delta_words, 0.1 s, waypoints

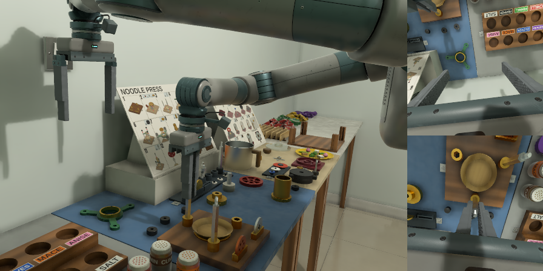R -20 337 814, 0 100 0, -50 0 -87, 13. L -268 136 792, 0 100 0, -49 0 -87, 128. Base. Camera 449, 1 22 98, 100 -5 0

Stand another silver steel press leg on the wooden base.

R down 5 away 1 tipaway 0 close 13 L left 1 down 1 tipaway 0 B499500500
